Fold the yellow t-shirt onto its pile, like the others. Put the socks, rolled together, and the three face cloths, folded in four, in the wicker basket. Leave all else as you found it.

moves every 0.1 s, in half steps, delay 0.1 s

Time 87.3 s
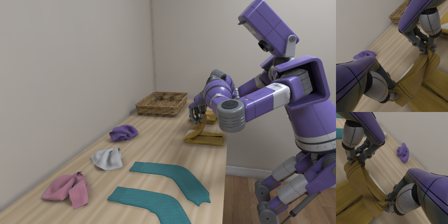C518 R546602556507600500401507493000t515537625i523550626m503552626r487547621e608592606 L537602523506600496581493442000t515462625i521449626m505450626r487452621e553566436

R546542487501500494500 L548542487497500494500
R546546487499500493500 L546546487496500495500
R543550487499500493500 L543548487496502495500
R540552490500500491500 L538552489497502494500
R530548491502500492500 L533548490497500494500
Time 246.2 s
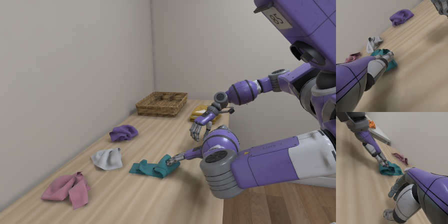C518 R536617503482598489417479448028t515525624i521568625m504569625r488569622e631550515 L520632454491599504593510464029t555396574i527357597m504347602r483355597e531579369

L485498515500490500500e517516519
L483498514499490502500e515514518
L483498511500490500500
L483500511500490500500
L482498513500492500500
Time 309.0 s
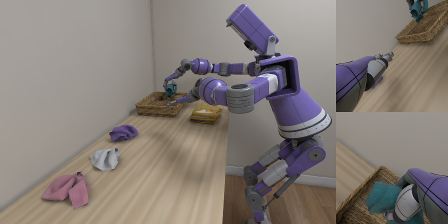C518 R499589653491600502403491521021t515525624i521561625m504561625r488557622e600554659 L517599541487598511574517436029t555396574i527357597m504347602r483355597e563553446

B500482500
B500481500
B500481500
B500481500
B501482500
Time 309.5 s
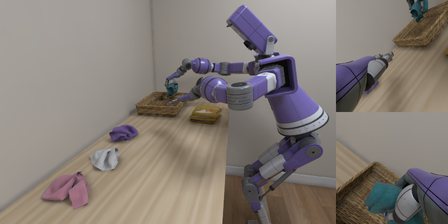C518 R502589662491600502403491521021t515525624i521561625m504561625r488557622e603554669 L519599551487598511574517435029t555396574i527357597m504347602r483355597e565553456

B501482500
B500482500
B500481500
B500481500
B500482500
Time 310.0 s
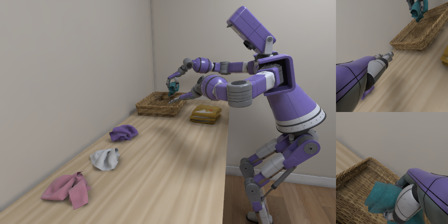C518 R504589672491600502403491521021t515525624i521561625m504561625r488557622e605554678 L522599560487598511574517435029t555396574i527357597m504347602r483355597e568553465

B500482500
B500482500
B500483500
B500483500
B500483500
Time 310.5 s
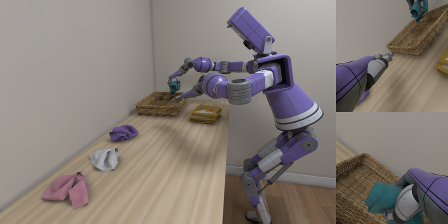C518 R507589681491600502403491521021t515525624i521561625m504561625r488557622e608554687 L524599569487598511574517435029t555396574i527357597m504347602r483355597e570553474

B500483500
B500484500
B500484500
B500484500
B500485500
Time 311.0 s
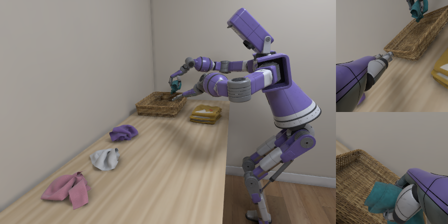C518 R509589689491600502403491521021t515525624i521561625m504561625r488557622e610554695 L527599577487598511574517435029t555396574i527357597m504347602r483355597e573553482

B500486500
B500486500
B500487500
B500487499
B500488499
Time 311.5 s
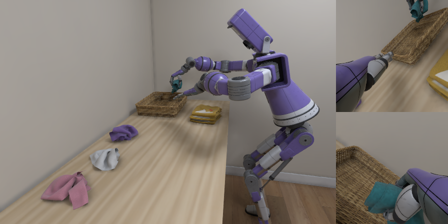C518 R511589696491600502403491521021t515525624i521561625m504561625r488557622e612554702 L529599584487598511574517435029t555396574i527357597m504347602r483355597e575553490

B500488500
B500489501
B500489500
B500490500
B500491500
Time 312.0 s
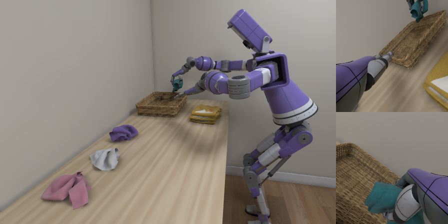C518 R513589702491600502403491521021t515525624i521561625m504561625r488557622e614554708 L530599590487598511574517435029t555396574i527357597m504347602r483355597e576553496

B500492500
B500493500
B501493500
B501494500
B500495500
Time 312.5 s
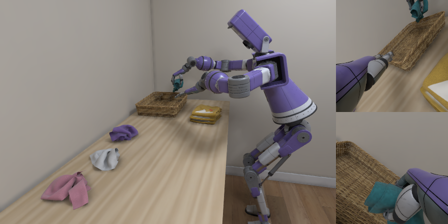C518 R514589706491600502403491521021t515525624i521561625m504561625r488557622e615554712 L531599594487598511574517435029t555396574i527357597m504347602r483355597e577553500

B500495500
B500496500
B500497500
B500498500
hold
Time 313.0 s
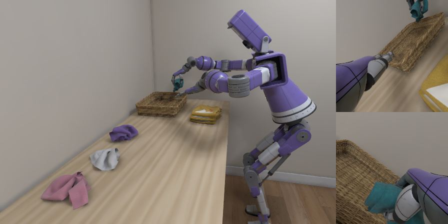C518 R514589708491600502403491521021t515525624i521561625m504561625r488557622e616554715 L532599596487598511574517435029t555396574i527357597m504347602r483355597e578553502

B500499500
hold
hold
hold
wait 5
R494508506501502498500
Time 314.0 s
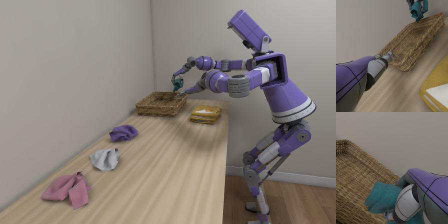C518 R515589708491600502403491521021t515525624i521561625m504561625r488557622e616554715 L532599596487598511574517435029t555396574i527357597m504347602r483355597e578553502

R486516513499504497500
R480528519497504496500
R476534523498506495500
R476542523500506496500
R479544518500506496500
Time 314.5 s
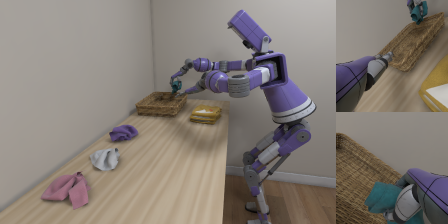C518 R510595712495600501403495525021t515525624i521561625m504561625r488557622e612555712 L532599596487598511574517435029t555396574i527357597m504347602r483355597e578553502

R486550513
R492552507
R498556504
R499554502
R500554500
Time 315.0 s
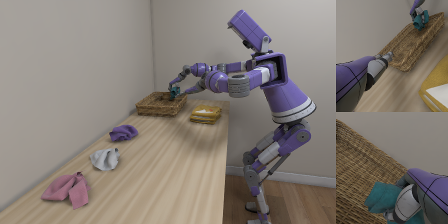C518 R508609715497600501404497527021t515525624i521561625m504561625r488557622e608560707 L532599596487598511574517435029t555396574i527357597m504347602r483355597e578553502

R500556500
R500554500
R500552500
R500542500e498512492
R500532500e497506494
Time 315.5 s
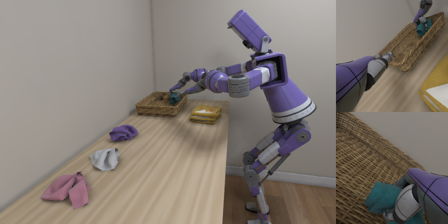C518 R508623715497600501404497526021t515525624i521561625m504561625r488557622e607567705 L532599596487598511574517435029t555396574i527357597m504347602r483355597e578553502

R500516500
hold
hold
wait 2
R500506500
R500512500
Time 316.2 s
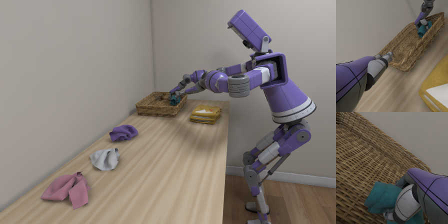C518 R508626715496600501404496527021t515525624i521561625m504561625r488557622e607568704 L532599596487598511574517435029t555396574i527357597m504347602r483355597e578553502

R500510500
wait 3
Rt500500501i500502501m500502501r500501500
Rt499488502i500515503m500515503r499515503
Rt500473501i500530502m500528503r499532503
Rt500469499i500538498m500532501r500543499
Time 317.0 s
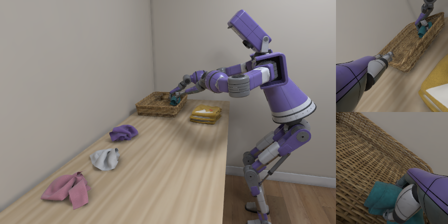C518 R508627715497600501404496527029t515522625i521566627m504566626r487561623e607568704 L532599596487598511574517435029t555396574i527357597m504347602r483355597e578553502

Rt500477497m500528497
Rm500517497r501517496
hold
hold
Rr500501500
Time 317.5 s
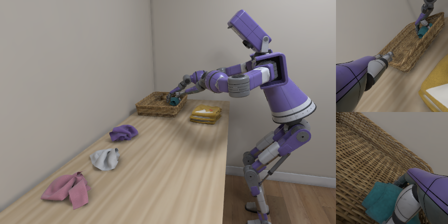C518 R508627715497600501404496527096t515491624i521603625m504604625r488604621e607568704 L532599596487598511574517435029t555396574i527357597m504347602r483355597e578553502

hold
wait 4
R500488500
R500472500
R500454500
R502442501
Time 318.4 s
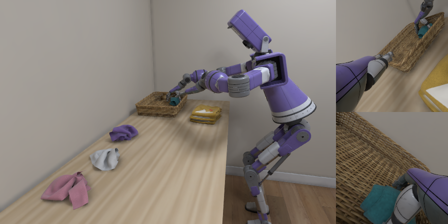C518 R508624715497600501404496527096t515490623i521604625m504604625r488605621e607567704 L532599596487598511574517435029t555396574i527357597m504347602r483355597e578553502

R500434500
R502436501
R509438500
R517442498
R526442498
